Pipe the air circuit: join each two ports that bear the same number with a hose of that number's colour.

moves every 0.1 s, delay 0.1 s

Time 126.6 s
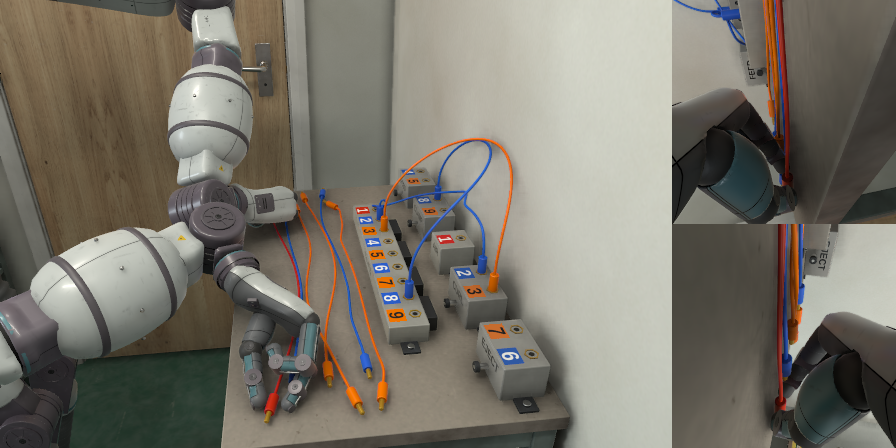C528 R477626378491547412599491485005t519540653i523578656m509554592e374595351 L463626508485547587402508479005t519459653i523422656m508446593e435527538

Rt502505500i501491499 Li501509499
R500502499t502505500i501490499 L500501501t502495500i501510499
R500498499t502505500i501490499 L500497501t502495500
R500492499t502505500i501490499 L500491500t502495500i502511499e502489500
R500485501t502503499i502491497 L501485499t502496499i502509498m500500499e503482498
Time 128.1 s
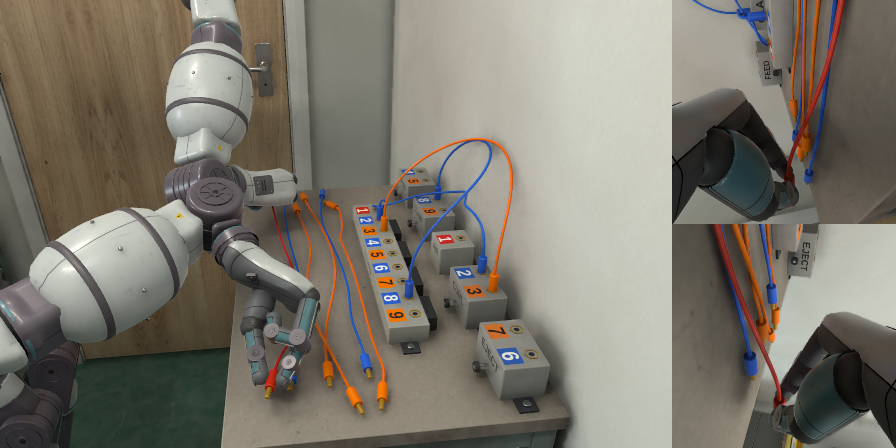C528 R478617379491547412599492485000t521544653i524571656m509554582e376593350 L463616507485547587402508479000t521457654i524429656m508445583e436517538

R508474502506502500500 L505474501494499499500i502510497m500499497e500477515
R512463504509503499500m500501498 L508462502492498498500t501490497e499468522
R518453508512505498500t501510497i502490497 L513453502488497497500e496463531
R523451512516507498500t501512497i502488497 L516452502484496497500t501489497i501511497m500500499e492465538
R525455515518508497500t501513496i502487496m500500499 L517456503482495496500t501488497i502513496e490470540
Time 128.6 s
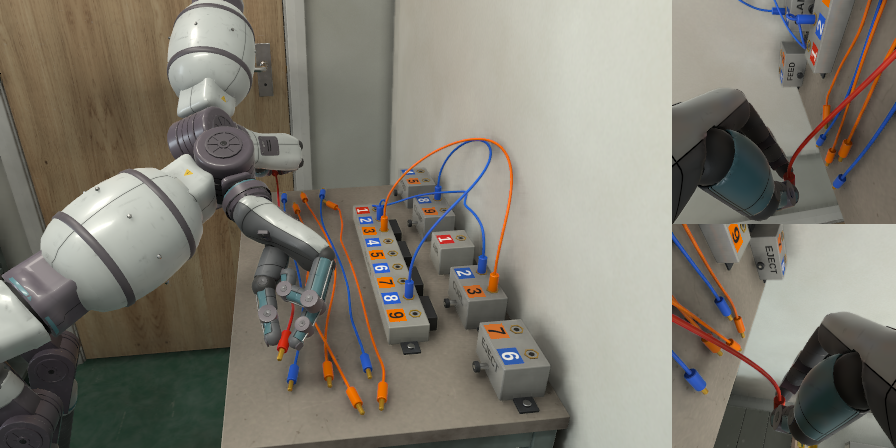C528 R485598382487562423597493477000t520544653i524572656m509556580e386593355 L468598506484562577404507475000t521457654i524429656m509444580e435502550

R525463515518509497500t501514495i502485495 L517464503482495496500t501486496i502514495e489478539
R523472515518509496500t501512496i502487495e527509538 L516472502482495496500t501487497i502512496e488486537
R522473514518508495500t501511497i502489497e522515549 L516475502482496495500t501489497i501510497e487486535
R520478514518507494500t501509498i501491498e518517552 L515478502481496494500t501491497i501509497e487477529
R519482514518507494500t501510497i502489497e517513547 L513482502481496494500t501490497e486479528
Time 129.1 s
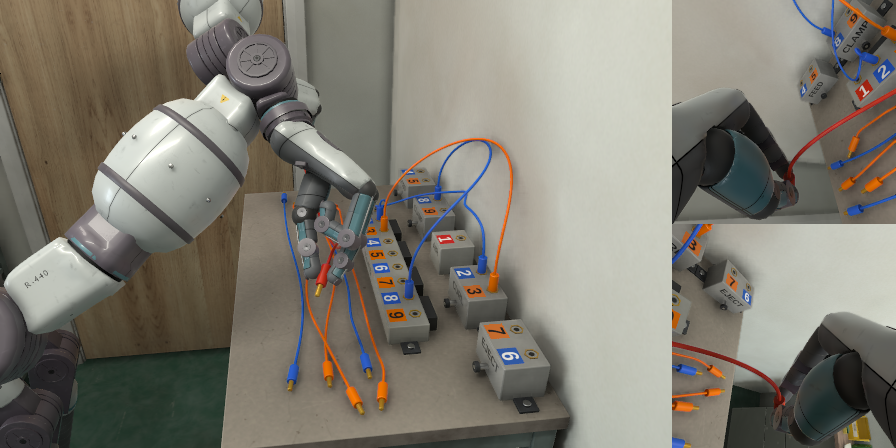C528 R496584391483585450592496462000t520544653i524572656m509556579e399598376 L476584506485584552406505465000t521456654i524429656m509444579e429492568

R519484515518506493500t501512497i502487496 L513483502481496493500i502510497e485487530
R520485515518506492500t501510497i502489496 L514485502481497493500t501488497i502512496e484498534
R520488515518505492500t501509497i501491497 L514488503481497493500t501487496i502513496e483505535
R520490516518505492500 L514490503481497493500t502485496i503515495e483516537
R520489517518504491500 L515490502481498492500t502484495i503516494e482519536
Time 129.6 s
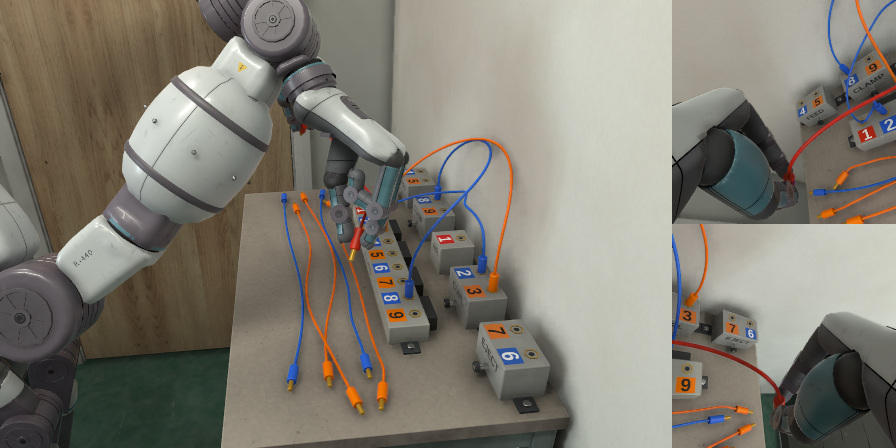C528 R507577400491598481588499452000t520544653i524571656m509556579e407599393 L483577505494598521409503458000t520456654i524429656m509444579e421490584

R520494519518504491500t501510497 L515495502481498492500t502482494i503518493e482520534
R522493520518504491500t501512497i502489497 L516495502481498491500e481516531
R523494522518503490500t501509498i502491498 L517496501481499491500i502517494e481516529
R525499525518502490500t501510497i502489497e502503526 L518500501481500491500e481521527
R527501528518501490500t501512497i502487496e501502515 L520503501480500492500e482524525
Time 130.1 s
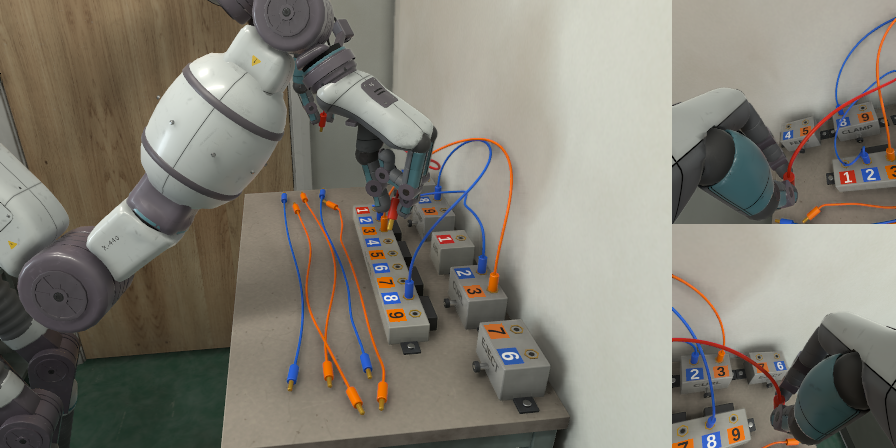C528 R518575412506599514585502447000t520544653i525572656m509556579e411601408 L492574504507599489410502456000t520456653i524429656m509444579e413499599

R532503533517500490500t502513496i502486495e501499504 L524506500480500491500e483526521
R535509538517500490500t502515495i502484494e499500500 L526512498482500492500
R536515542515500492500t502517494i502483494e500500496 L526518497485501493500
R535519543512500493500e501499501 L527523497488501494500
R533524543507499495500e504497498 L525529495492500496500
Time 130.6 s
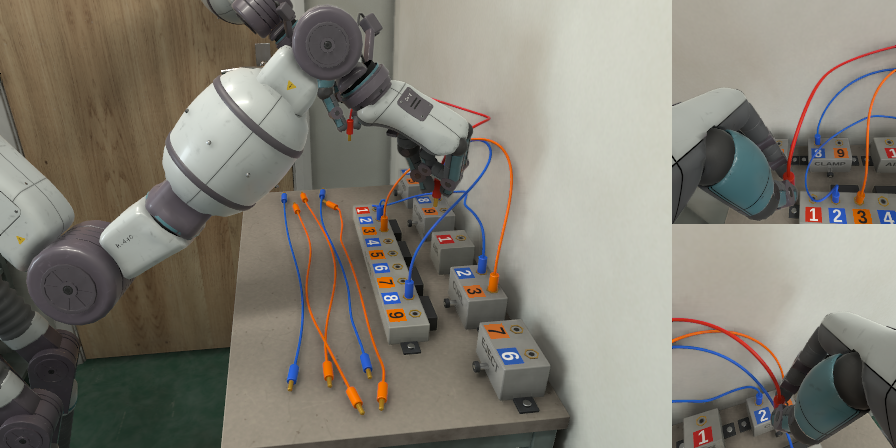C528 R536579432520590539585504447000t520545653i524571656m509556579e412599409 L505579502518591462410500456000t520456653i524429656m509444579e408512605

R531529543i503482494e505496505 L523534494
R526537540t503515495i503481493e504498510 L520543493
R521541538e502499504 L517548493
R513541530e498502499 L510549494
R507536521e495504501 L505543496
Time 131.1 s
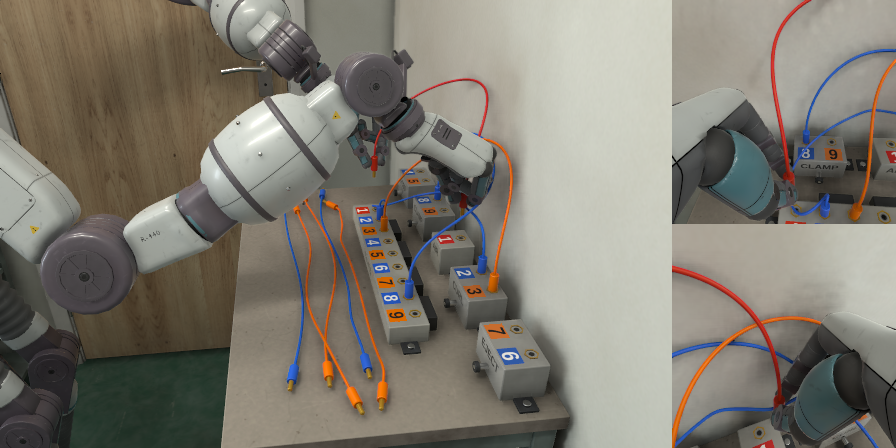C528 R549596451521589541585504448000t520544653i524571656m509556579e414598411 L515599499519589459410499456000t520456653i524429656m509444579e412524598

R501527513 L502531497
R499518507t503514496i503484495 L500520498t503486496i503516495
R499508503t502509498i502488497 L499510499t503491498i502511497m500500499
Rt502507498i502490497 Lt502492498i501510497
Rt502508498
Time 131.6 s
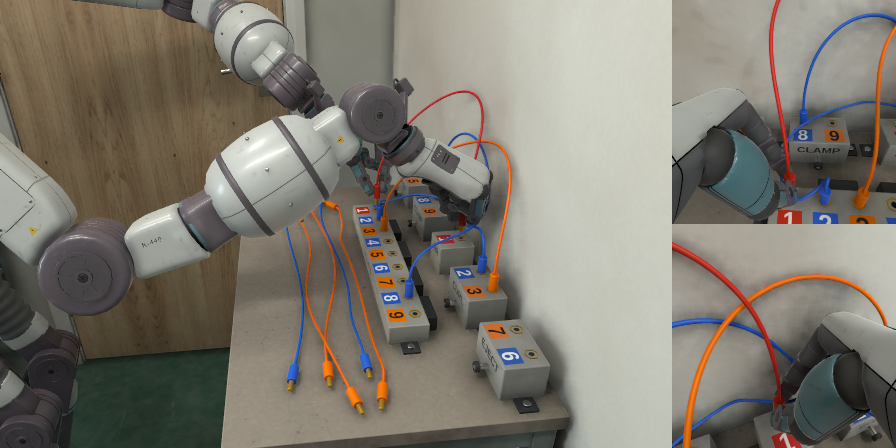C528 R549604455522588541585503448000t520543653i525570656m509556579e412600413 L515608498520589459410500456000t521457654i524429656m509444578e412530596

Li501509497
Ri501490497
hold
L501500499
R500503499501500501500 L502501497500500499500
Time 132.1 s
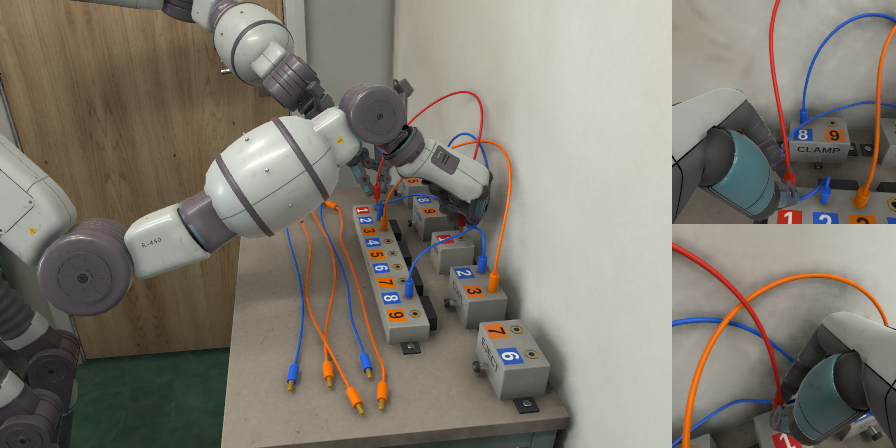C528 R549604455522589541585503448000t521543653i524570656m509556579e412600413 L515609498520589459410500456000t521457654i524429656m509444578e412530596

R500507498 L503503495
R500508498 L502505496
R500507499 L501506498
R500506500 L499504502
R500507500 L497503503
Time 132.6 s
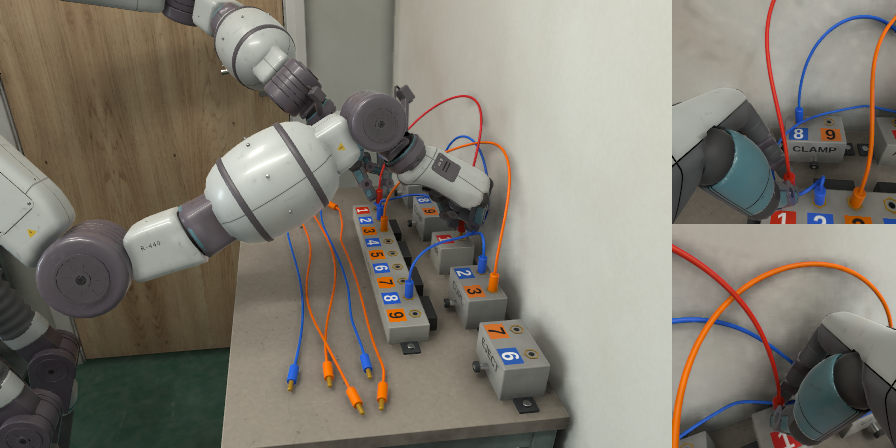C528 R549607454521588542585505448000t521543654i524570656m509556579e411600413 L516611497521589459410500456000t521457654i524429656m509444578e413532595

R500505500 L497500504
R500505500t501511497i502488496 L498501503
R500505500t501513497i502487496
R500506500t501514496i502485495 L500503500
R500507501t502516495i503484494 L500504500
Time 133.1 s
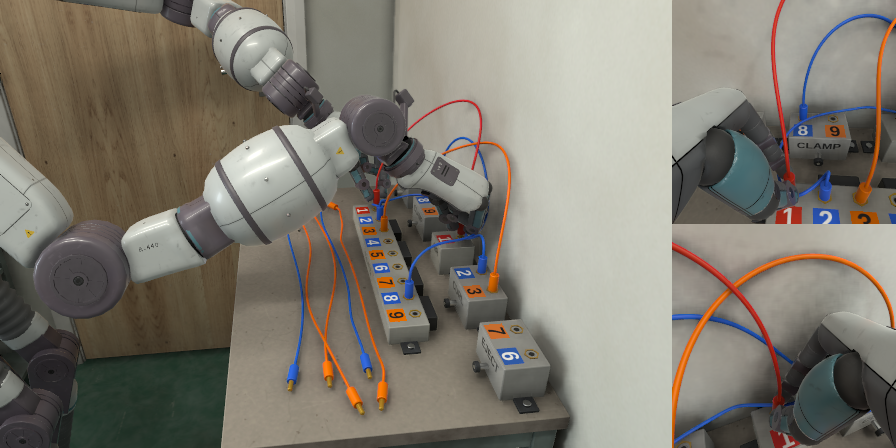C528 R549608454521588542585504448000t521543654i524570656m509556579e411601413 L515611498521589459410501456000t521457654i524429656m509444578e412533596

R501508501t502517495i503482494 L500506500
Rt501518494 L501504500
L501505500t501490497i502510497m500500501e501499499
Ri503482493 L501505500t501488496i502511496
L501506500t501487496i502513496
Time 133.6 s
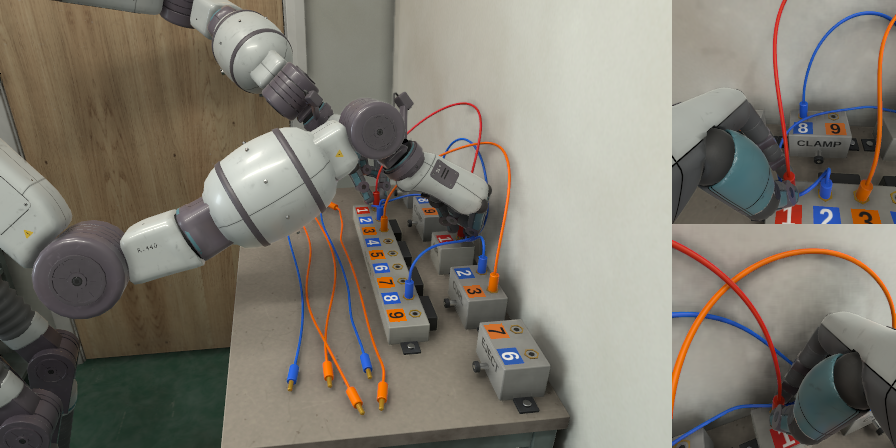C528 R549609454521588542585504448000t521543653i524570656m509556579e410601413 L515612498521589459410501456000t521456654i525429656m509444579e412533595

L501507500t501485496i502515495
L501508500t501484495i502516494
Lt501483495i503518494
hold
Lm500500499
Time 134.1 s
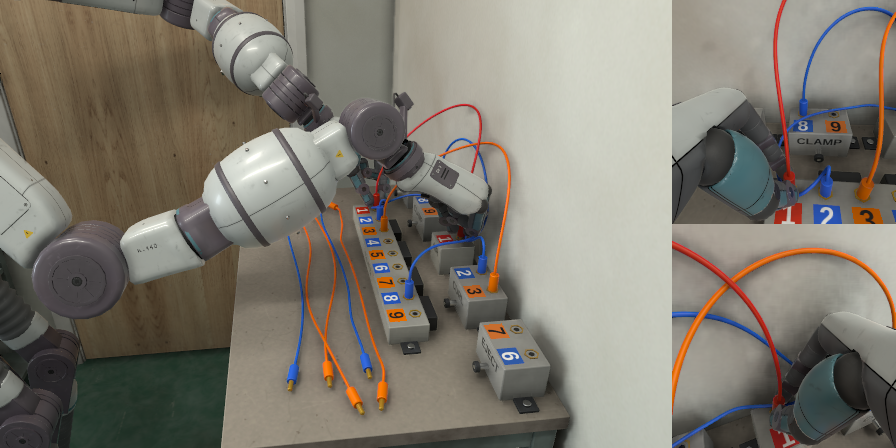C528 R549609454521588542585504448000t521543653i524570656m509556579e410601413 L515614498521589459410501456000t521456654i524430656m509444579e412534595

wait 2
R501506501499500501500t503525491i505475490 L500506500t502475491i504524490m500500501
R501507502498500502500t503528490i505471488 L500507500t503472489i505528488
R501509502497500502500t503529489 L501509499t503471489
R502511503497500502500 L501512499
R502514502i505471487 L501514499m500500499
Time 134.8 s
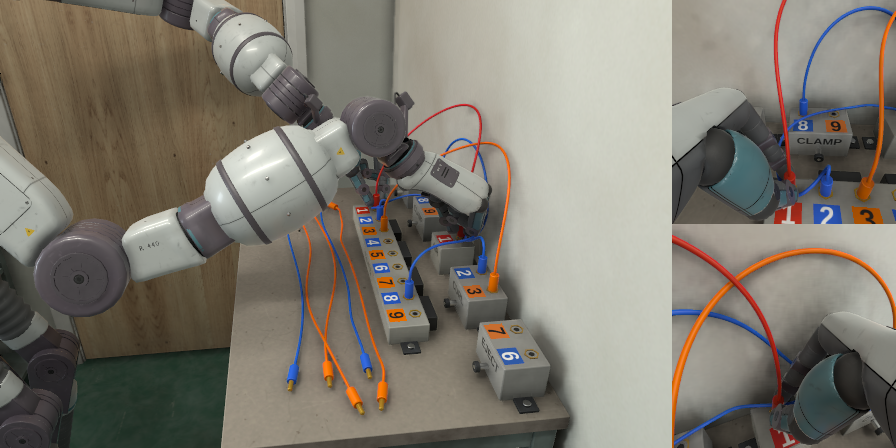C528 R549609454521589540585504448000t521544653i526569656m509556579e411600413 L515614498521588459410501456000t521455653i526430656m509444579e412534595

R502516502 L501515500
R502517502 L502516499
R502516502 L502517499
Li504529487
hold
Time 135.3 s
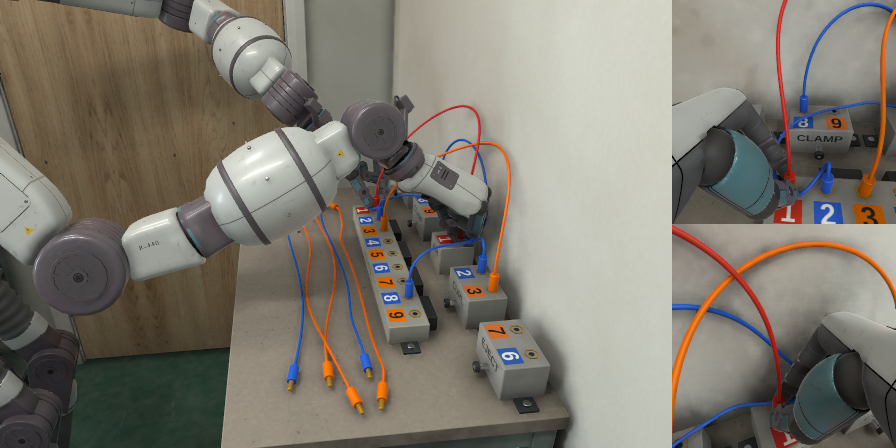C528 R549611455521590539585503448000t521544653i524569656m509556579e411600414 L515615498522588458410501456000t521455653i526430656m509444578e411536595

hold
R502510502 L501509499
R501505501 L501505499e502497499
R501501501 L501501499
R501497501 L501498499
R501499501 L501500500
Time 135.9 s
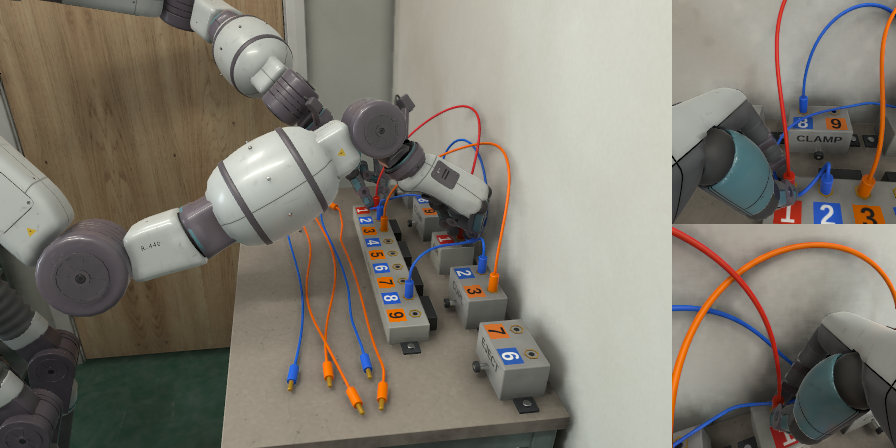C528 R549610455520590539585504448000t521544653i524569656m509556579e412600414 L515615498521589459410501456000t520455653i524430656m509444578e412535595

R500502500 L500502500
L500503500t504478492i504523491
R500503500 Lt503481494i503520493
Rt503523492i504477491m500500499 Lt503486496i503515495
Rt503516495i503484494 Lt503483495i503518494
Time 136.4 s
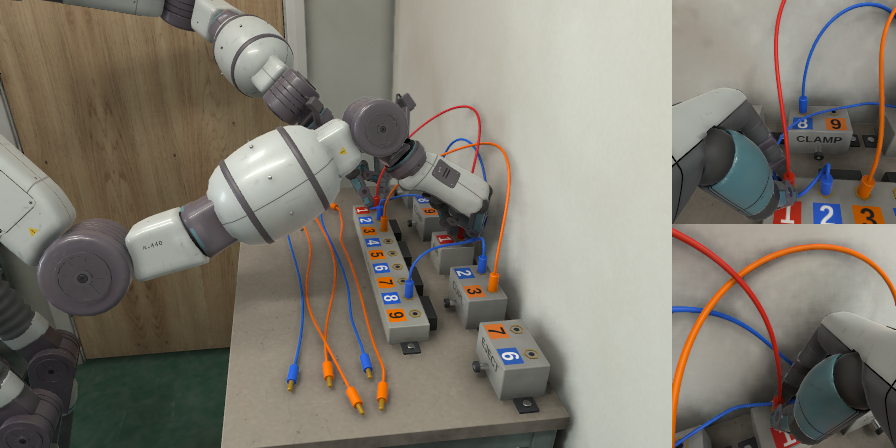C528 R550610455520590539585504448000t520544653i524569656m509556578e412600414 L515615498521589459410501456000t520456654i524430656m509444578e412534595

Rt502514496i502485495 Lt503485496i503515495
Lt503482495i503518494
Lt503481494i503519493
Rt502510497i502490496m500500502 Lt503487496i502513495m500500503
R500502500t501501499i500501499m500499508 Lt502498498i500500498m500500507
Rt501495500i499508499m500499512 Lt502505500i499491500m500501507
Rt501494500i499508499m500499507 Lt501507500i498492499m500502510
Ri499508499 Lt501507500i499493499m500502506
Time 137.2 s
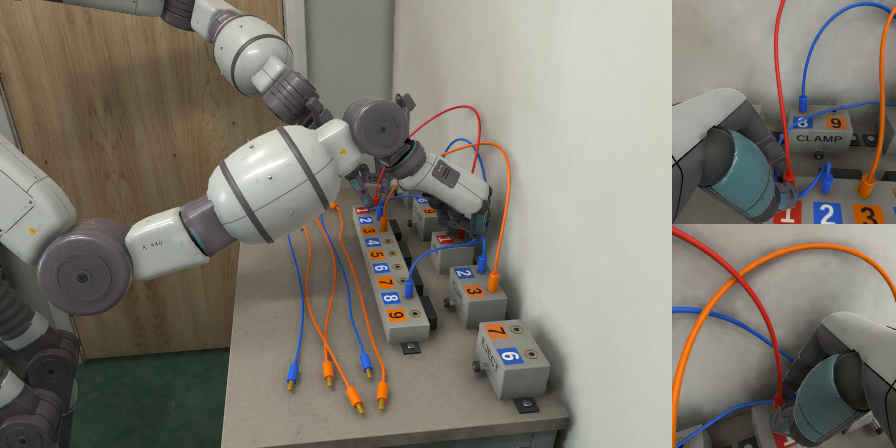C528 R549610455520590539585504448005t521540653i524575655m509554588e412600414 L515615498521589459410501456004t521459653i524423655m509446587e412535595

Ri500503500m500500503 Lt500505500i499498500m500501505
Rm500500503 Lt500503500m500499503
Rt500501500 Lt500499500i500499500
Rm500500503 Lt500494499i500504499m500499500
Rm500500503 L499500500t500492499i501504499m500500496
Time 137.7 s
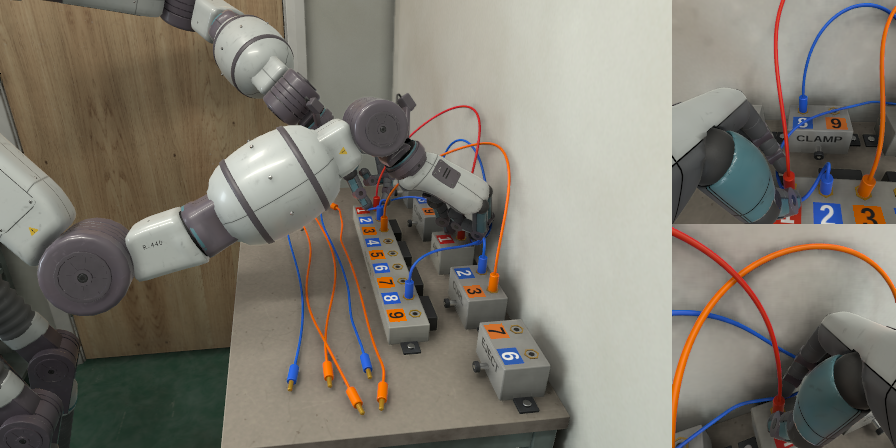C528 R550610455520590539585504448008t521538653i524579655m509554591e412600414 L515615498521589459410501456008t522462653i523422655m509446592e412535595

R499497498m500501503 L499496502t500493499i501505499
R497489495 L498489505t500504501i500498501m500500502
R494477489 L495477509501501500500m500500503e496483512
R489467484499500501500m500500499 L490467512t500506501e494475516
R483460478496499503500 L486459515504501502500t500502500m500500501e493468518
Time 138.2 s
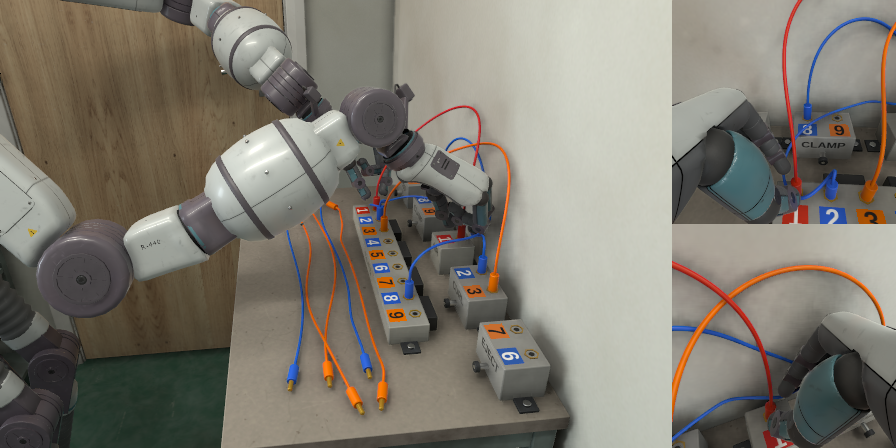C528 R547602451520590538585504448008t521538653i524579655m509555594e412600411 L513607501521589460410501457008t522462653i524422655m509446592e410529599

R478457475493497504500 L482457516507501504500e494464516
R474460470491496505500 L479459515510502505500e496462513
R470464468489496506500e507489469 L477464514511503505500e496463510
R466470466487496507500 L476470513514504506500
R464474465485495507500 L475474511516504507500
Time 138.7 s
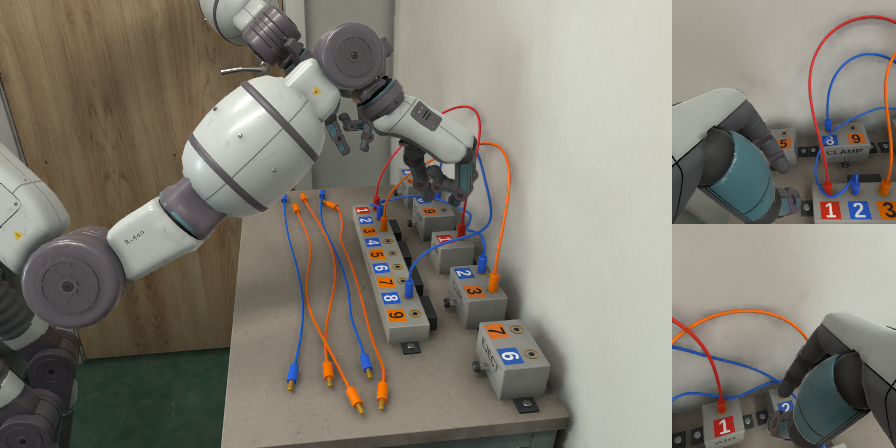C528 R533583436511596524587502452008t521538653i524578655m509555593e415595398 L502588510514596474408503460008t522463653i524422655m509446593e407511606

R464483466483494508500 L475481509518504508500
R465489468482493509500 L476487507519504508500e509470489
R467496471481493509500 L478494505520504508500e512473484
R470500473481494508500 L480498504520504507500e514477481
R471505476481494507500 L480502503520505507500e515482479
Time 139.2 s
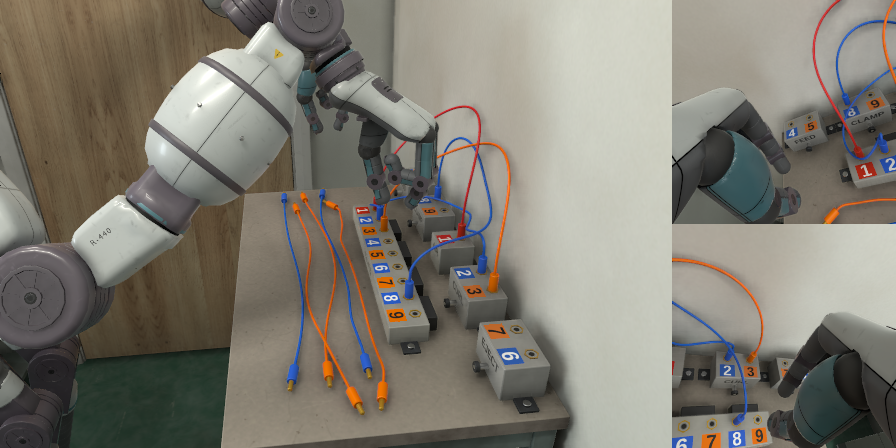C528 R515578419498600494592499461008t521538653i524578655m509555593e413590381 L490582515503600505406504467008t522463653i524422655m509446593e411498601

R472507478481494506500 L481505503521505507500e516485478
R473509479481494506500 L483507503521504506500e518487474
R475513479481494506500 L483511502521504505500e518490472
R476517480481494505500 L483514501520504505500e518494471
R476518481481494504500 L484516501520504504500e519497469
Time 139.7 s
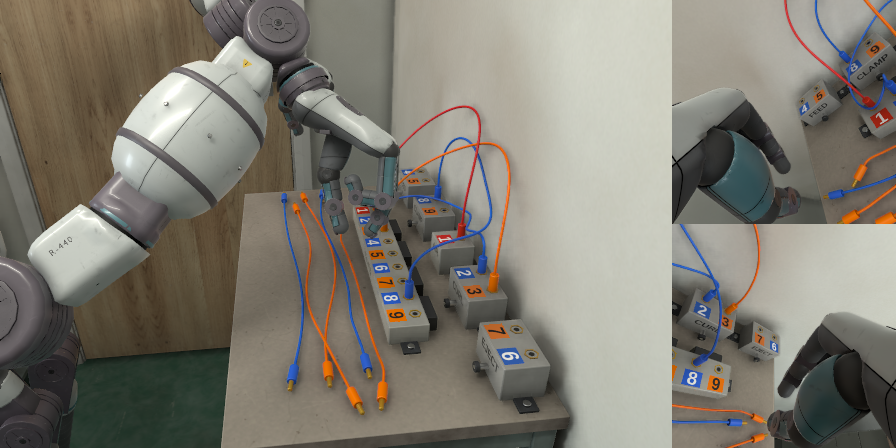C528 R502583407492592461596496471008t521538653i524578655m509555593e406586366 L481586518496592538403506476008t522463653i524422655m509446593e419492590

R475523482481494504500 L483521502521504504500e520502468
R476526482481494504500 L483525502521504504500e520506466
R476531482481494503500 L484528501520504503500e519510464
R476538482481494502500 L484534501520504503500e519517462
R477546483482494502500 L484543502520504502500e518526461
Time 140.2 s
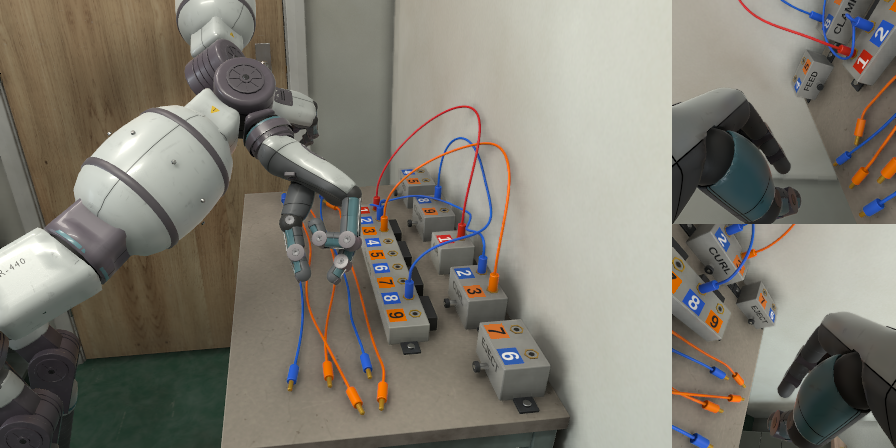C528 R489597396493573432598494483008t521538653i524578655m509555593e396584352 L473598521495573568401507485008t522463653i524422655m509446593e428496573

R480550484483494501500 L487547502518504502500e517532461
R486548489486495501500 L490546501515504501500e513533465
R490544493489497501500 L494542501511503501500e509532472
R496528497 L497528501506501500500e503526486
R498519500498499500500 L498519501e499521498
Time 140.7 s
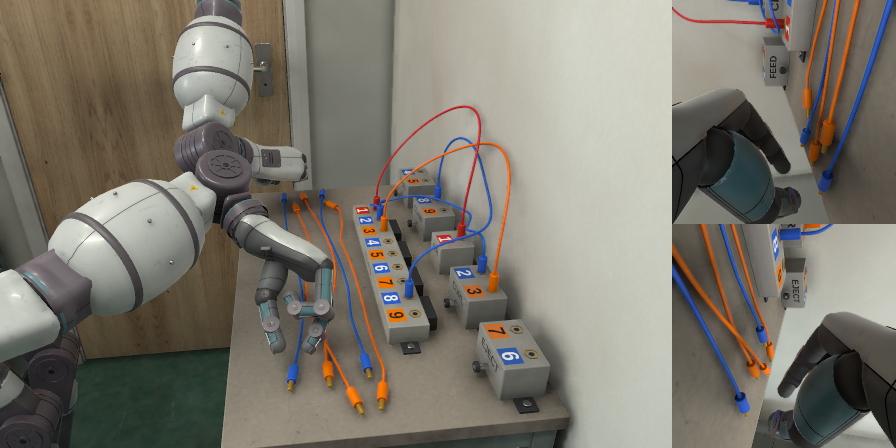C528 R483617390497556417599492491008t521538653i524578655m509555593e388585348 L469618523497555583401508491008t522463653i524422655m509446593e433511558

R499509501 L499509500e498513503
L500503500
hold
hold
hold
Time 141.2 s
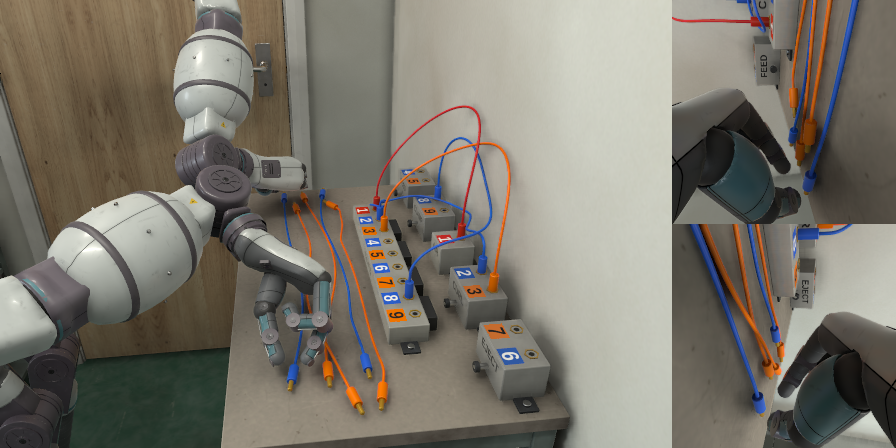C528 R483620390498556417599492492008t521538653i524578655m509555593e387586348 L468620523497556583401508491008t522463653i524422655m509446593e433515559

hold
R501505501497501500500 L499505500503500501500
R502510501495501500500 L499511499506500501500
R502514501493501501500 L499515498507500501500
R501512500493501501500 L501512498507499501500
R500510501495500500500 L500509499
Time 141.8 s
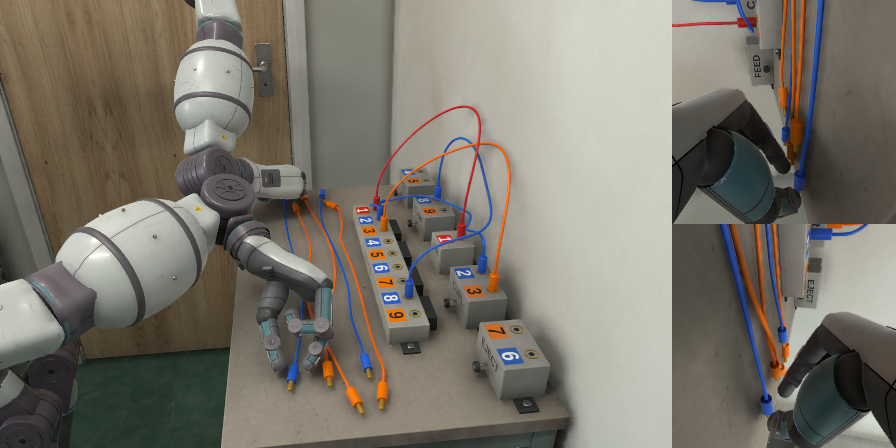C528 R483623390496550413599492491008t521538653i524578655m509555593e389588351 L468624523497549587401508492008t522463653i524422655m509446593e434519553

R499508501 L499508500502500500500
R500505500 L499505501
R500504500t500499500 L500504500
hold
hold
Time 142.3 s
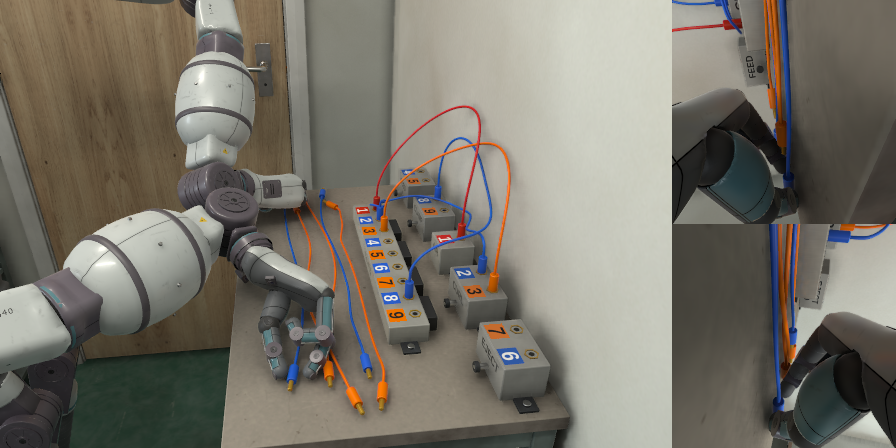C528 R483626391496547412599492492007t520539653i524578655m509555593e388589352 L468626522496546589401508491008t519462653i524422655m509446593e434522551

Ri499500500
Rt503498500 Lt504501501
hold
Rt503502500i500499500 Lt503498501i500504500
R500503500t502503501i500496501 L500503501t502495500i500506500
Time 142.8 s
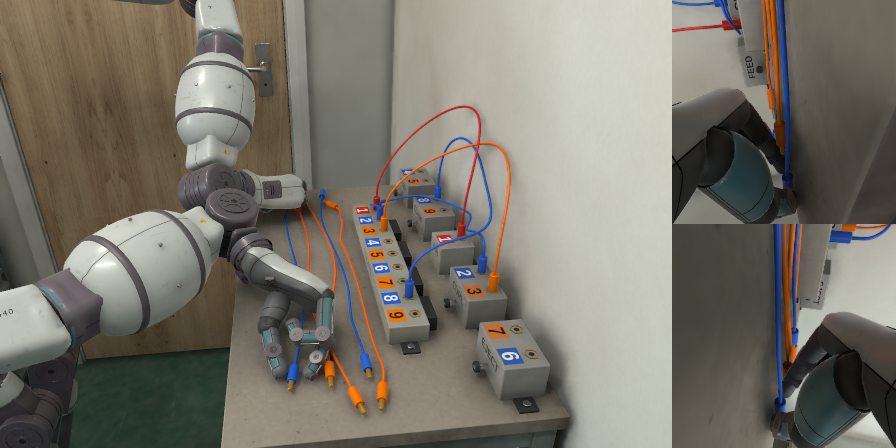C528 R483626391496547412599492492008t519539653i523578655m509555593e388589352 L468626522496546589401508491008t519462653i523422655m509446593e434522551

R500504500i500496500 L500504501t502494500i501507500
Rt503505500i501494500 Lt502493500i501509499
Rt502506500i501491499 Lt502494500i501510499
Rt502507499 Lt502494500i501511499
R500502498t502506500i501490499 L500502501t502494499
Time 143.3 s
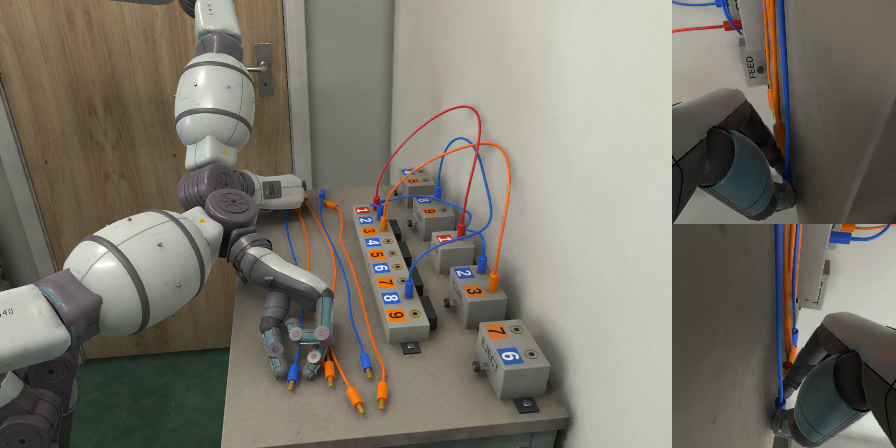C528 R483626391497547412599491492003t519543654i523576656m509555593e388589353 L468626522497546589401509492000t519456654i523425657m509446593e434522551

R500499498t502506500i502489499 L500498501i502510497e501495501
R500494499t502502499i501491497 L500493501t503491497i503514495m500500497e501491502
R500487500t502506498i502488496m500500497 L501487499t503487496i503517494m500501496e501488502
R500481502t502511496i502487495m500499496 L501481498t502488496i502513496e501486502
R500480504t501511496i501492497 L500480496t501492498i501508498m500500496
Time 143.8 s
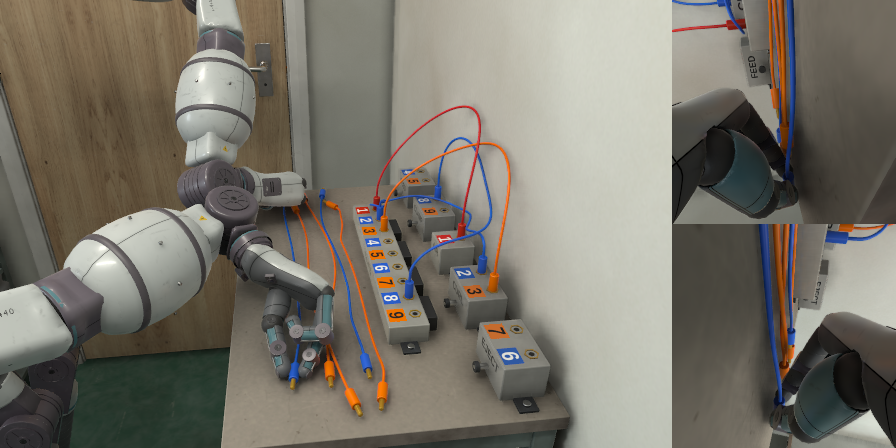C528 R483623391497547412599492492000t521543654i524571656m509555591e389588351 L469623522496547588401508492000t520456654i525429656m509446590e434518552

R500483504t501508498i501494498m500500496e507495500 L500483497t501493498m500500496
Rm500500496e505495500 L501490498t501492498m500500496
R501497500t501506498m500500496 L500497500m500500496
Rm500500496
R500500500
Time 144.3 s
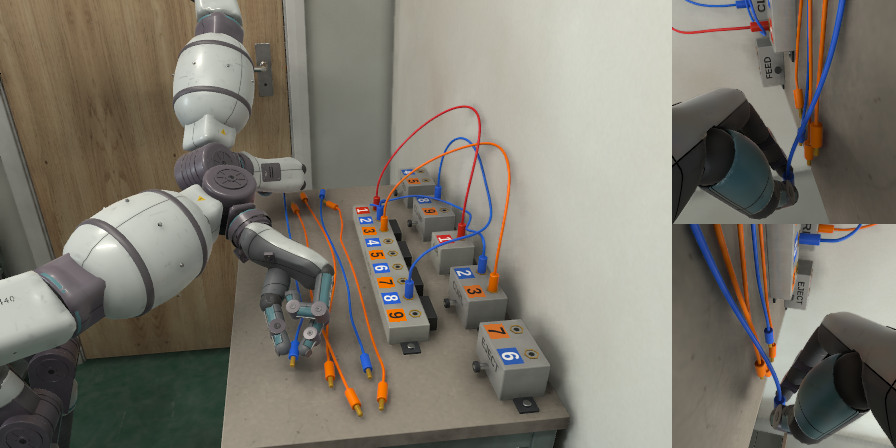C528 R483617392496547412599492492000t521544653i524572656m509554585e391587351 L468617521496547588401508492000t520456654i525428656m509446584e434515552

Rt500507498m500501497 Lm500499499
R500496502501501500500t500508498i501492498m500501497 L500497500t501491497i501510497m500499498
R500491503 L500491500499499500500t501490497m500499498
R500479507503501500500i501491498m500500498 L502479501497497500500m500499498
R500469511505501500500t501508498m500500498 L505468502494496500500m500499498e497477517
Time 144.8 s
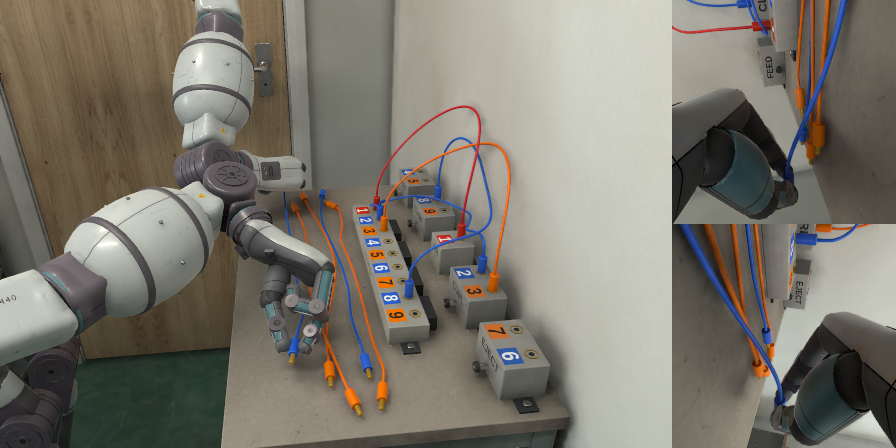C528 R484615393496548412599492491000t520544653i524572656m509555581e392586352 L468615521496547588401508491000t520456654i524428656m509445581e434512554

R503457517508501500500 L509457503492494500500e495469522
R506451521511502500500t502510498i502490497e510513524 L513452504489491499500e492469526
R509451524513503500500t502511497i502489496e502532546 L519453505487489498500t501488496i502512496e490473527
R510458524514503500500t502513496i502487496e499544563 L523459506486487498500t501487496i502513496e491474522
R510466522514503499500t502515495i502486495e502539567 L524466507486486497500m500500499e493470514
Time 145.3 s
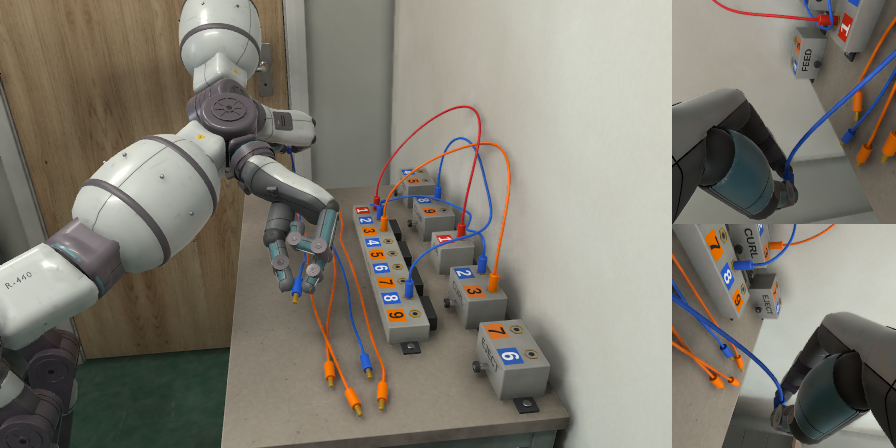C528 R486593403494563423599494487000t520544653i524572656m509555579e395596368 L474594522485562577403507476000t520456653i524429656m509444579e430497567

R511471520514503499500t502516495i502484495e506529564 L524471506486486496500t501491497i501509497e493475512
R512476518514503499500t502516495i503483494e509519559 L524475505486487495500t502490497i502510497
R512479518514503498500e511512555 L524480506486488495500t502491497
R511484518514503498500e510508549 L523484507486488494500
R512485518515503498500t503515495i503484494e511503544 L523485507486488493500t501490497
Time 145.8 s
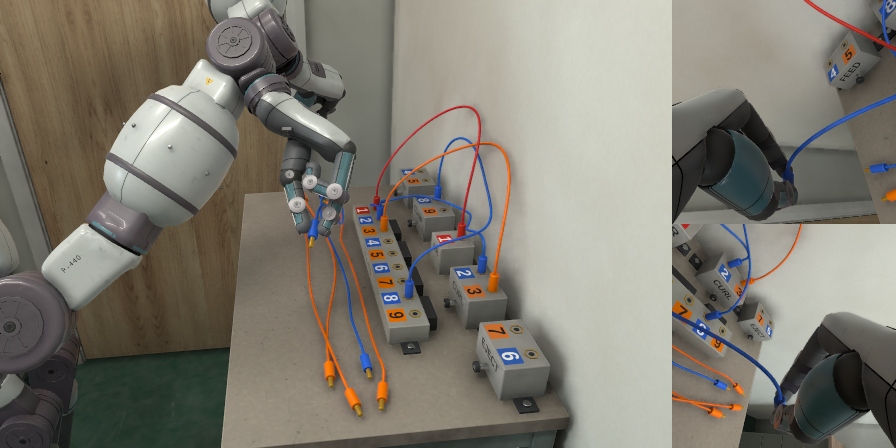C528 R491581413492581442598496480000t520545653i524572656m509555579e400606397 L486581524475580554412504453000t520456653i525428656m509444579e427491574

R512487517516502498500t502510497i502489496m500501499e511500538 L523487507486489492500
R512490517516502498500t502507498i501492498 L523490506486490491500t501489497i501511497
R513491517516502497500t502508498 L524491506486491490500t501488497i501512496
R513492517517502497500 L525492507485491489500t502486496i502514495
R513494518518502497500i501491497 L525495508485492489500t502485496i503516495
